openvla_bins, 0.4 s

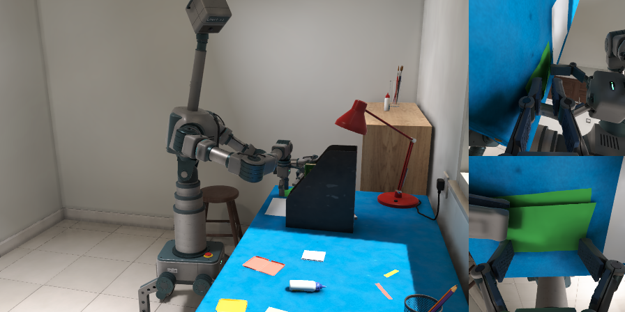R 231 171 2087, 3 96 27, -30 26 -92, 88. L 293 142 2112, -55 48 -68, -20 -87 -46, 13. Base. Camera 693, -2 -97 -25

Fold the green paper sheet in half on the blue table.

128 128 128 128 128 128 230 139 113 161 128 126 128 43 128 128 128
